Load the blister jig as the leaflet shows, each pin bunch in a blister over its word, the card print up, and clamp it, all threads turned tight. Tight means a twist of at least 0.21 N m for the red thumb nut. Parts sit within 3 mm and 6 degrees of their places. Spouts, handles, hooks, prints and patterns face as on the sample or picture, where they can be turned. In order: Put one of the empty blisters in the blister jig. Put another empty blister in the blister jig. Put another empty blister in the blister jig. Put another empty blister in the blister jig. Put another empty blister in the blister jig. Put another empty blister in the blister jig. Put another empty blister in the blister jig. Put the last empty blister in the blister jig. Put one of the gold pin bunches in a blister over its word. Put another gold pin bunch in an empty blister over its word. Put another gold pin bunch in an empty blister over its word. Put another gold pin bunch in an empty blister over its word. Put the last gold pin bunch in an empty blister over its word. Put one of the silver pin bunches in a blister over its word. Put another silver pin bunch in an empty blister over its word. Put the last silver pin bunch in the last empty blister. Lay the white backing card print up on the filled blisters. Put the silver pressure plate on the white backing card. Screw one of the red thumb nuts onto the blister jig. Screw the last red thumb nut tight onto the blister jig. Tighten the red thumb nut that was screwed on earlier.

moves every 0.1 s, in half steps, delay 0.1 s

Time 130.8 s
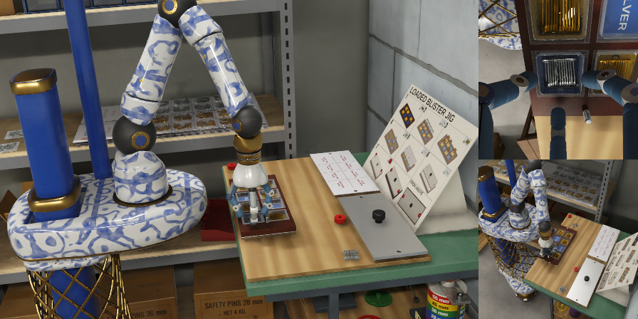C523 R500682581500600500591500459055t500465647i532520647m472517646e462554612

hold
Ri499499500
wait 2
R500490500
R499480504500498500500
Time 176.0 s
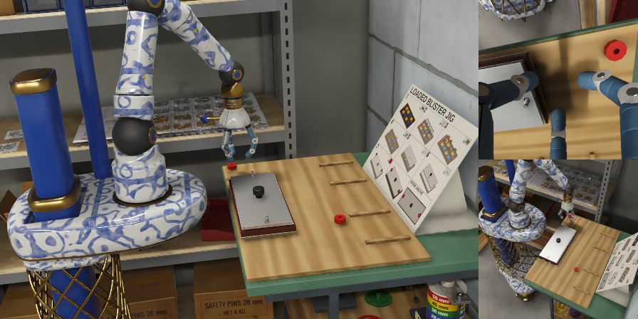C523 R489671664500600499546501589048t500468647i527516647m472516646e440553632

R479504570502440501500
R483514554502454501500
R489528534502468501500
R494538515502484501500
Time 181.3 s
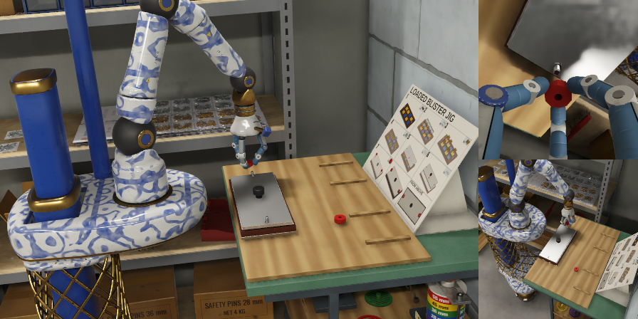C523 R499673648500600500402500481024t500480646i517510647m482511646e450551621

R507504493500498500500
R511506491
R512510489500500500500
R510512492
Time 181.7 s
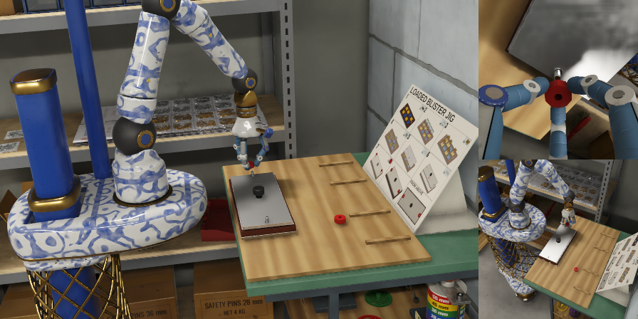C523 R500674647500600500402500480024t500480646i517510647m482511646e452552621

R505512496
R501510498
R499510497
R500510500
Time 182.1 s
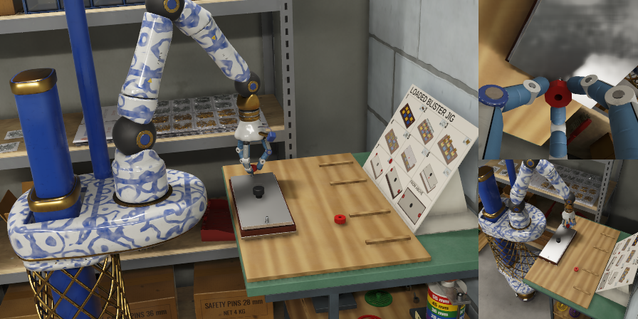C523 R501677646500600500402500480024t500480646i517509647m482511646e454553622

R500506500
hold
hold
R500502500t500507497i491496496m508495496
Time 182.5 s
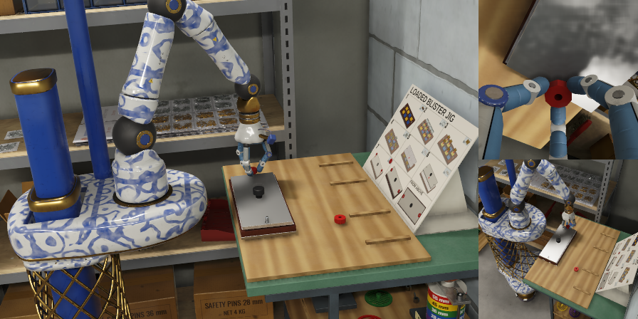C523 R501678646500600500402500480024t500480646i517509647m482511646e454553623

Rt500512495i485493492m514492493
R500504500t500515493i481490489m518489490
R499504502500508500500
R499502502500544500500m518489490
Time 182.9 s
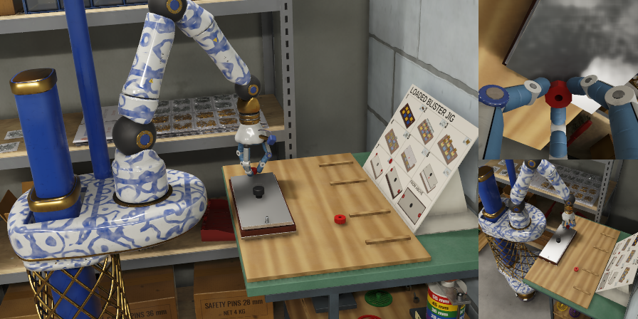C523 R502679646500600500402500482023t500482646i516509646m482510646e455553623

R500502500500584500500i481491490
R500502500500606500500
R500502500498612499500
R499502502498612499500e488504525
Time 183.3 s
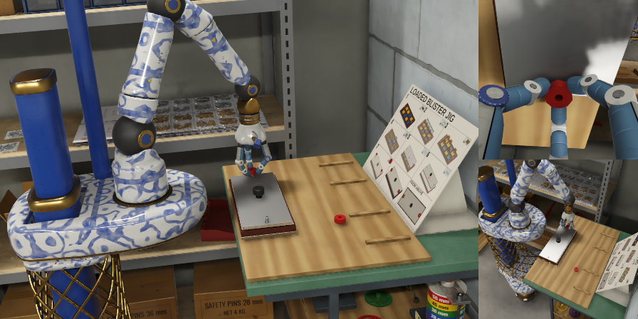C523 R501679646500600500413500549022t500482646i517509646m483511646e453554625

R501502503500612500500
R502502501500610500500
R502500501500610500500i480493490m516488491
R502500501498610499500e486506527
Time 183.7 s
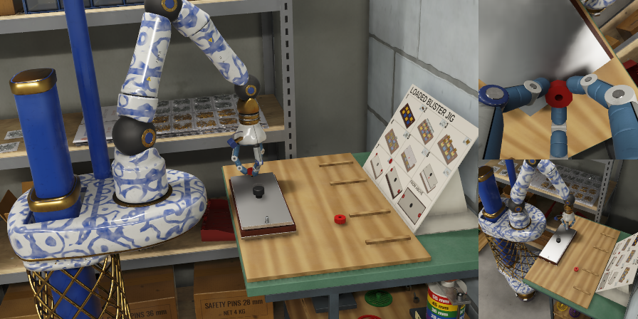C523 R501679646500600500475500597022t500482646i517509646m483511646e451554629

R502500501498612499500
R503500502498612499500
R503500499500612500500
R503500499501612498500e486510532
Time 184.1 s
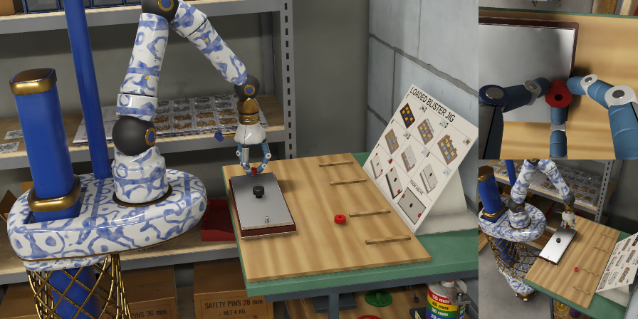C523 R501679646500600500553500585023t500482646i517509646m483510646e448556635

R503500499499612497500
R503500499498612499500
R504500498500612500500
R504500498500610500500
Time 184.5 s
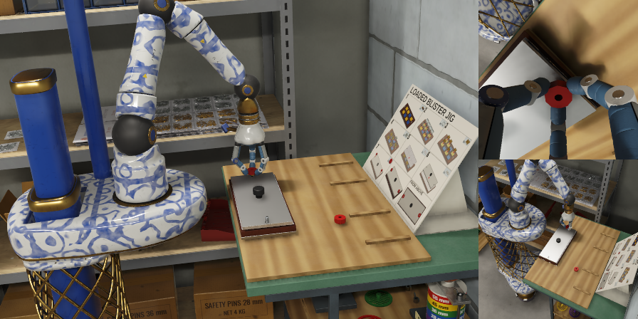C523 R501679646500600500598500521023t500481646i516509646m482510646e445558641

R504500498498612499500e480520540
R504500498498612499500
R502498497498612499500e478524543
R502498497498610499500
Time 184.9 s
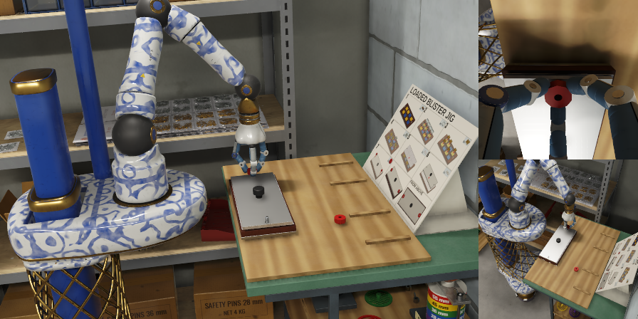C523 R501679646499600500583501444023t500481646i516509646m482510646e441562649

R502498497498612499500
R501498496499612497500e479532546
R501498496498612499500
R499498497498610499500
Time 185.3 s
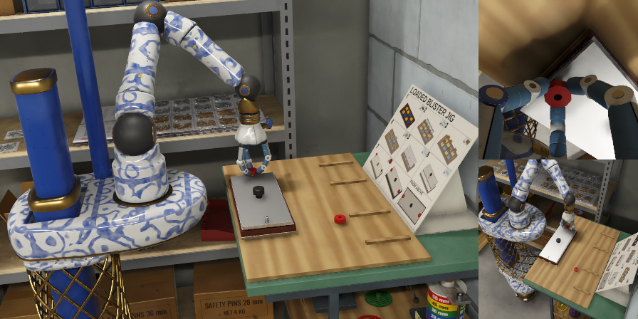C523 R501679646500600500516500401023t500481646i516509646m482510646e437569659

R499498497500612500500t500511495i485495493m513492493
R499498497500612500500t500504499i495498498m505497498e482542541
R499498497498604499500t500499500i501500500m499500500
R500498500498564499500t500499500i501501500m499500500
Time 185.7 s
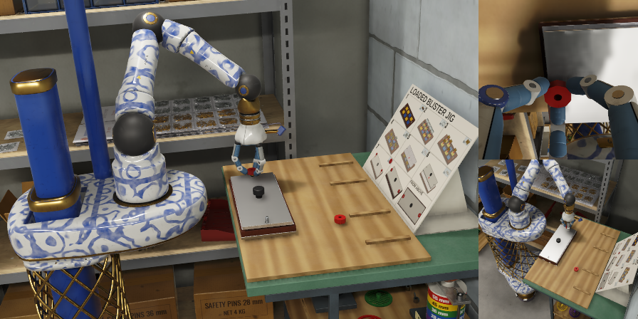C523 R502679646500600500441500419025t500480647i517509647m481511646e433577667

R500498500500516500500t500498500i501501500m499500500
R501500498500460500500t500498500i501502500m498501500
R500500500500416500500t500494500i505504500m495503500
R498500499500394500500t500494500i506504500m495503500e514464466
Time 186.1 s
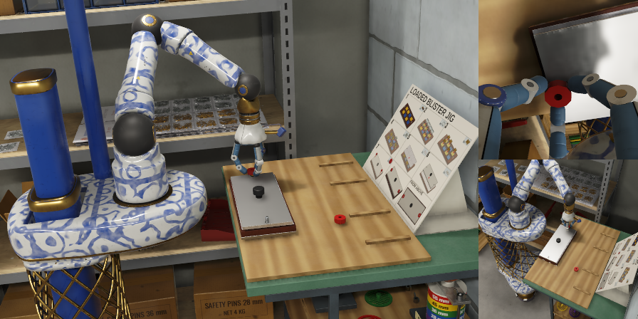C523 R502679646500600500458500409031t500477647i520511647m479512646e434574665

R500498500500388500500t500495500m497502500
R500498500500390500500
R500500500502390501500
R498500499501390503500e518470459
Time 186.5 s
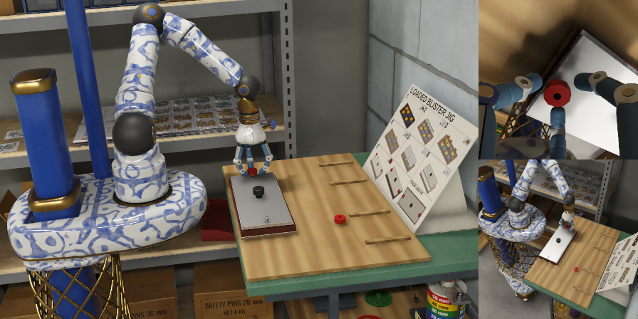C523 R501679646500600500537500407040t500472647i524514647m476514647e438566656

R500500500500390500500
R500498500500392500500
R501498498500392500500e519476462
R500500500502390501500
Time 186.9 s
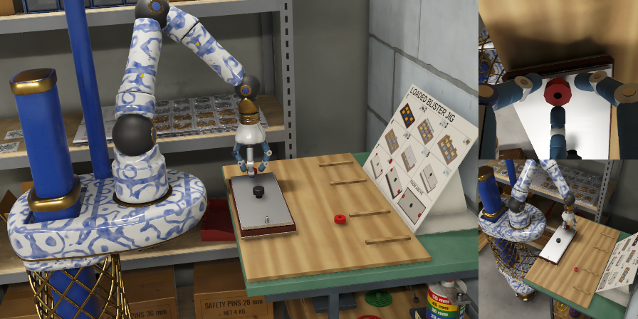C523 R502679646500600500593500463041t500472647i525514647m476514647e442561647

R499500502502390501500
R500500500500392500500e515486467
R501500498500390500500
R500500500499390502500
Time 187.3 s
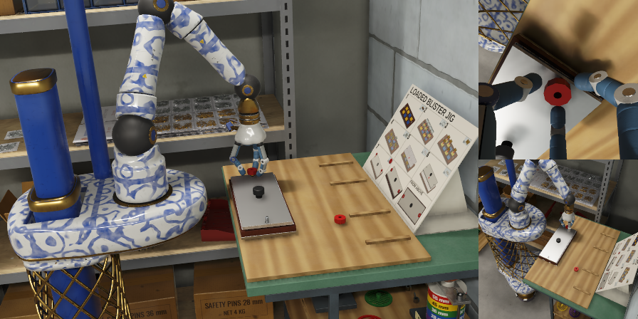C523 R501679646500600500591500542041t500472647i525514647m476514647e446557639

R500498500499390502500
R500498500502392501500e511492476
R500500500502392501500
R500500500500390500500
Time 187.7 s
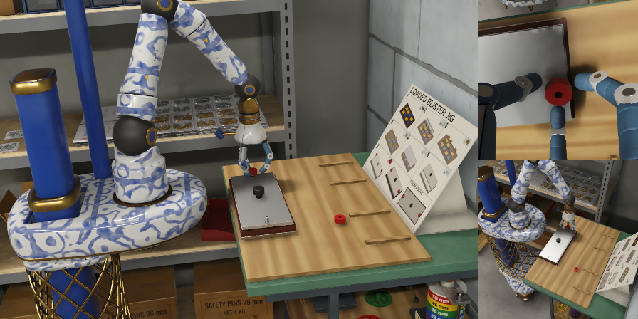C523 R501679646500600500533500594041t500472647i525514647m476514647e449555634

R500500500500390500500
R498500499502390501500
R500500500502392501500
R500498500500392500500e508498484
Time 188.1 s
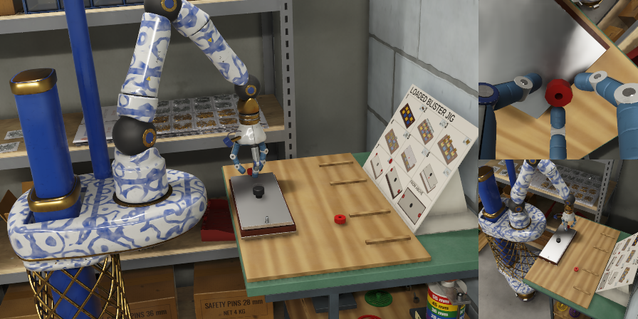C523 R501679646500600500455500589041t500472647i525514647m476514647e452554628

R500498500500390500500
R498500499500392500500
R501500498500392500500t500503500i497499500m502499500
R500500500502390501500t500508500i492496500m507496500
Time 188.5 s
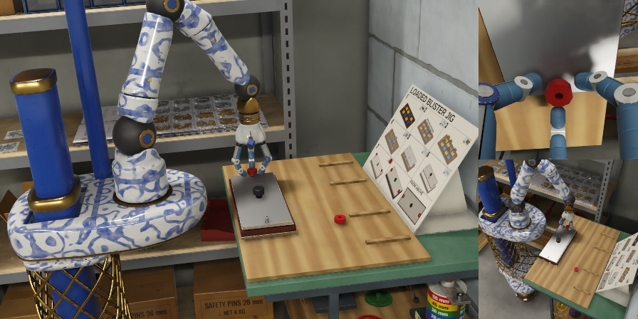C523 R501679646500600500404500529040t500472647i524514647m476514647e454554625

R500500500502398501500t500512500i489494500m510494500e508500488
R500500500500434500500t500502499i497498499m503499499
Rt500506497i492495496m509495496
Rt500511494i486491491m515492491
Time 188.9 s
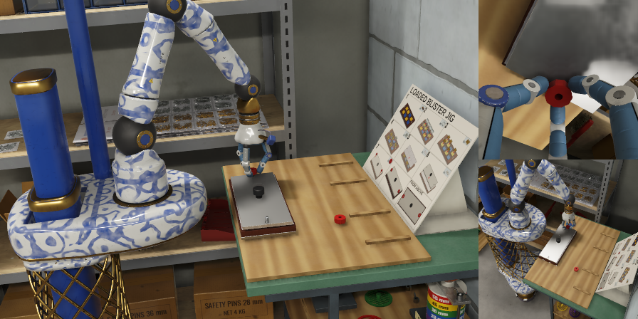C523 R501679646500600500402500480026t500479646i518511647m482510646e455554623

Rt500515493i482489489m518490490
R500498500500508500500
R500498500500544500500t500513494i483490491m517491491
R500498500500586500500
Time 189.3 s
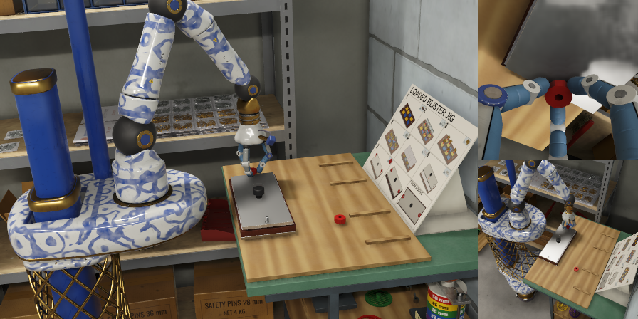C523 R502679646500600500400500493023t500481645i517509646m483510645e455554624

R500498500500606500500
R500498500500610500500
R500498500498608499500e485502522
R500498500498608499500
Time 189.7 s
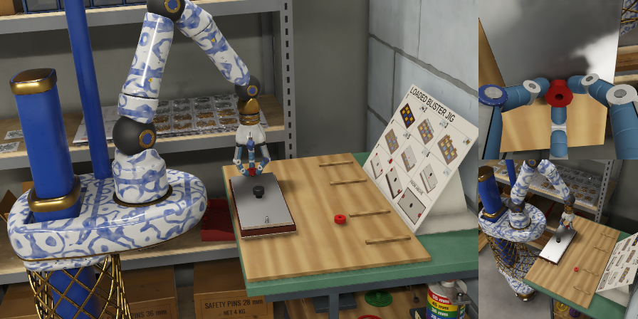C523 R501679646500600500425500566023t500481645i518509646m484510645e453554627

R500498500500610500500i481492490m515489491
R500498500500610500500
R500498500498610499500e486504524
R500498500498610499500
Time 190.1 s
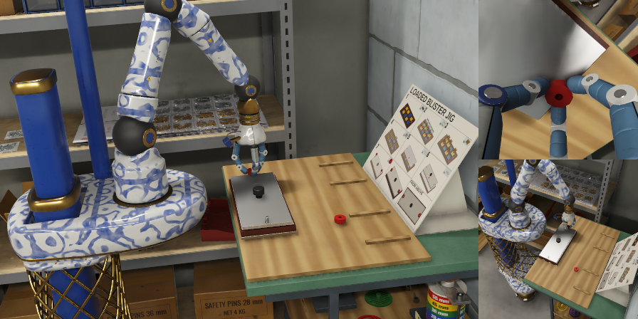C523 R501679646500600500496500600023t500481645i518509646m483510645e450555631

R500498500500610500500
R503498499500610500500e486508527
R503498499500610500500
R503498499498608499500
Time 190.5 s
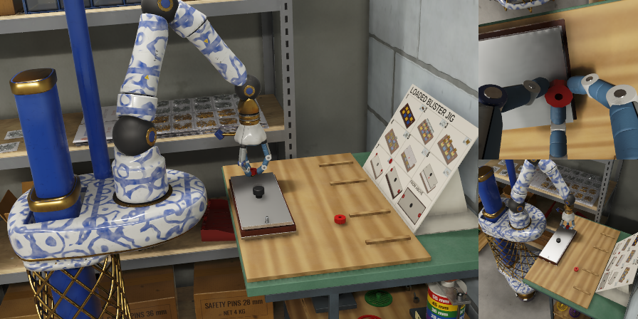C523 R501679646500600500569500572023t500481645i518509646m483510645e447556637

R503498499498610499500
R503498499498610499500i481493490e481512535
R501498498499610497500
R501498498499610497500
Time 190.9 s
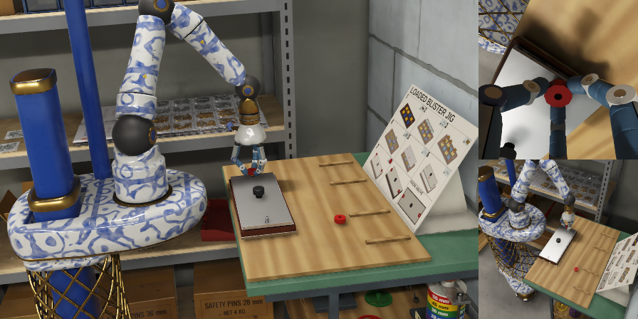C523 R501679646500600500600500500023t500481646i517509646m483509645e444559644

R501498498500610500500e480520540
R501498498500608500500
R501498498498610499500
R501498498498610499500e480530544
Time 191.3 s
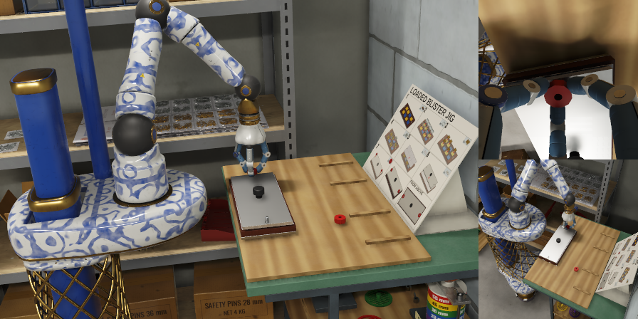C523 R501679646500600500569500428023t500480646i517509646m483509645e440564652

R501498498500610500500
R501498498500610500500
R501498498498610499500e480538544
R501498498498608499500t500510496i487495494m513492494
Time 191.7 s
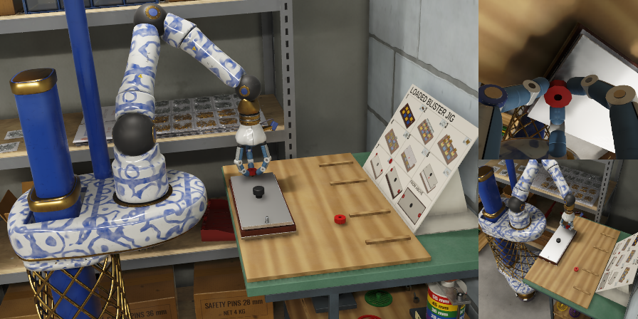C523 R501679646500600500495500400023t500481646i516509645m482509646e436571661

R501498498498610499500t500503499i496498498m505497498
R499498497500602500500t500499500i501500500m500500499e485538536
R500498500500566500500t500498500i501500500m500500499
R500498500500516500500t500498500i501501500m499500500
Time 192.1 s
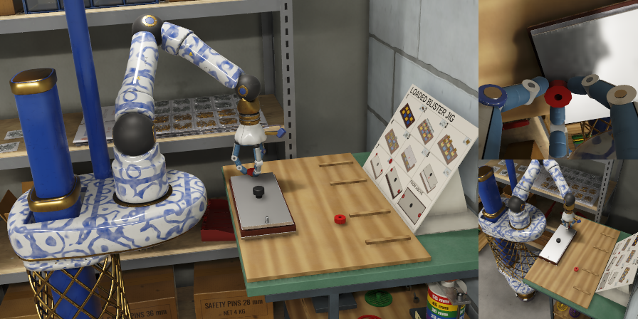C523 R501679646500600500434500425027t500479646i518510646m481511646e433578668

R501498498500458500500t500498500i501501500m498500500
R498500499500414500500t500495500i505503500m496502500
R498500499500394500500t500495500i505503500m496503500e514464466
R500500500500390500500t500496500m497503500
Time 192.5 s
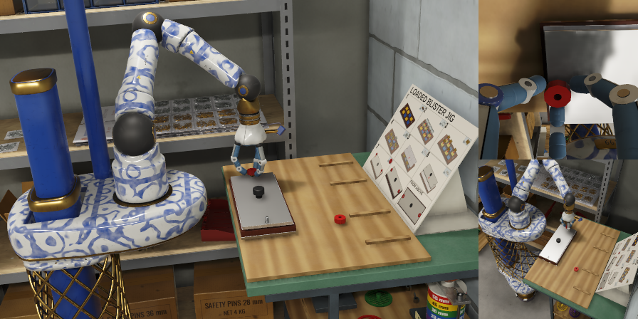C523 R501679646500600500478500403035t500474646i522512646m477512646e435572663

R500500500500390500500t500497500i503502500
R500498500500390500500
R500498500499392502500t500499501e517470461
R500500500499390502500
